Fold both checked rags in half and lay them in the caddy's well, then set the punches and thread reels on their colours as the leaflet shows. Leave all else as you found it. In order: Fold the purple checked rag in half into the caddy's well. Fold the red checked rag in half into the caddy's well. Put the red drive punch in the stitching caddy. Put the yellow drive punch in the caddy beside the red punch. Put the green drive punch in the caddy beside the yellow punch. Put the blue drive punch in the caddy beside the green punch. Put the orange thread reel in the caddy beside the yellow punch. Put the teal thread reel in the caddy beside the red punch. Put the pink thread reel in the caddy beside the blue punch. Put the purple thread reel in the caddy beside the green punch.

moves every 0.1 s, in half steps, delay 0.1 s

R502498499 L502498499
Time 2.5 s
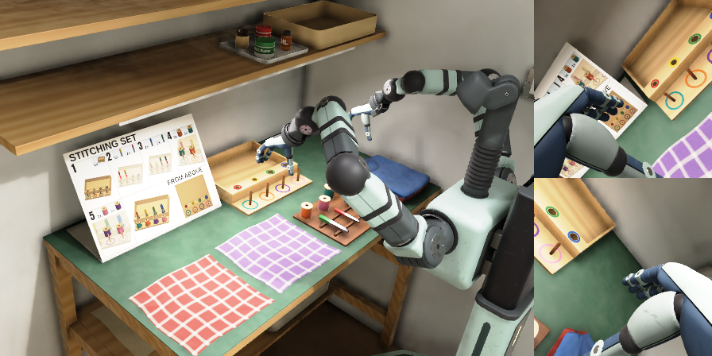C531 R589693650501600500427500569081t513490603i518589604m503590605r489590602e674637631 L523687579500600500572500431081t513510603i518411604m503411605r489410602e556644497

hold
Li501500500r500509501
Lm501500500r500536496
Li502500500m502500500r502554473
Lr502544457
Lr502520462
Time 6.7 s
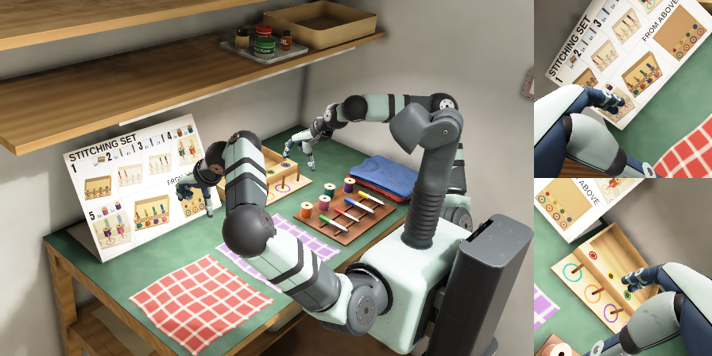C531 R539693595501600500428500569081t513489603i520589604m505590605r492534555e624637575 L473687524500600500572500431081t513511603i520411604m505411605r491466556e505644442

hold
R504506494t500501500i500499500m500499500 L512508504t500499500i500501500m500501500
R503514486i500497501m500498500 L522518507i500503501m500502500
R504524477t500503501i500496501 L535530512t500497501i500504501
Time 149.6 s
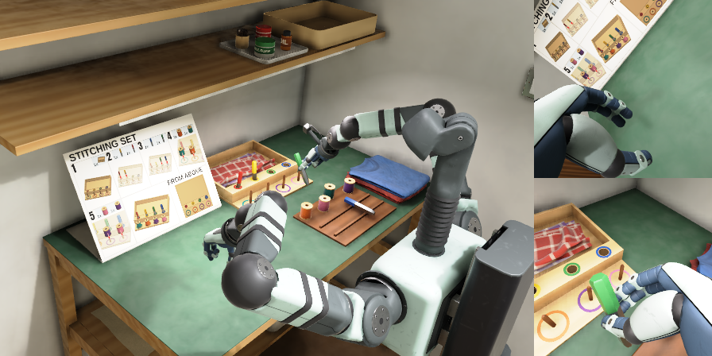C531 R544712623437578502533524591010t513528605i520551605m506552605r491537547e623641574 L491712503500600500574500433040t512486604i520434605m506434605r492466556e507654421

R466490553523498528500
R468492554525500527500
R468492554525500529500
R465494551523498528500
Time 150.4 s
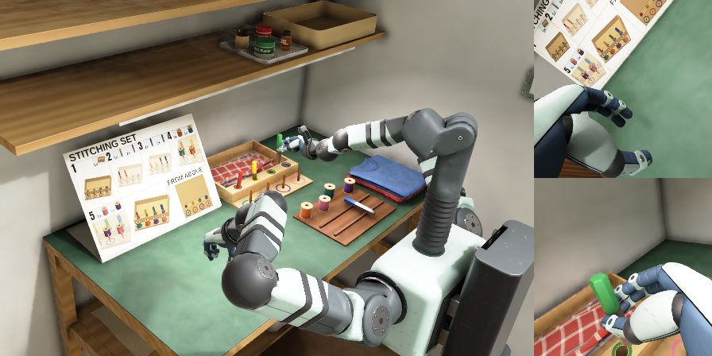C531 R527710645412543522525504597010t513528605i520551605m506552605r491537547e617654584 L491712503500600500574500433040t512486604i520434605m506434605r492466556e507654421

R484508502
hold
R501496497501500502500
hold
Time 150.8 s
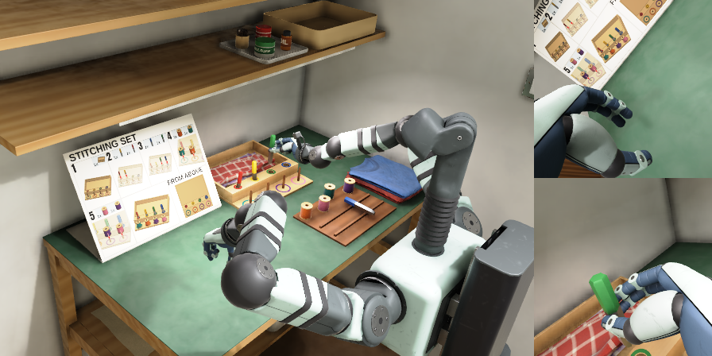C531 R522712647410536523524500597010t513528605i520551605m506552605r491537547e614658585 L491712503500600500574500433040t512486604i520434605m506434605r492466556e507654421

Rt503519493i498491497m499490495
R502500499
R504506499499500498500
R506514498499500496500
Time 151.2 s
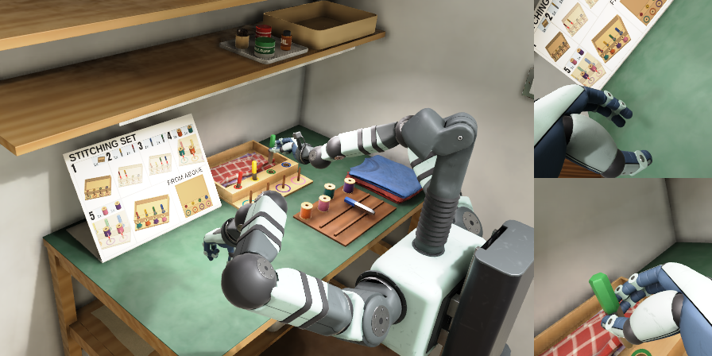C531 R522712647409536523524500597010t513528605i520551605m505551605r491537547e613659586 L491712503500600500574500433040t512486604i520434605m506434605r492466556e507654421

R506526498497500497500
R506536498497500497500
R504538499499500496500
R501534497
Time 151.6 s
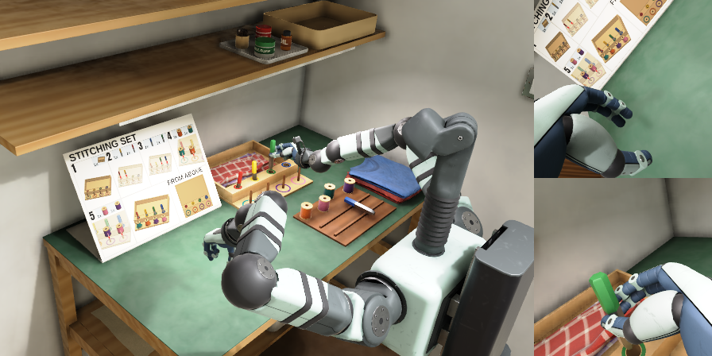C531 R523718646410539522525502597010t513528605i520551605m505551605r491537547e613661586 L491712503500600500574500433040t512486604i520434605m506434605r492466556e507654421

R501534497
R504534499
R502526499
R502516499
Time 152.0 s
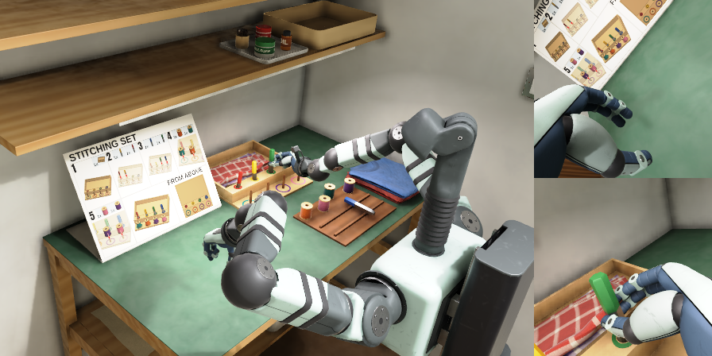C531 R523726646411539522524501597010t513528605i520551605m505551605r491537547e610665588 L491712503500600500574500433040t512486604i520434605m506434605r492466556e507654421

hold
R504500499
hold
hold
R501500497t501514495i499493498m500494497
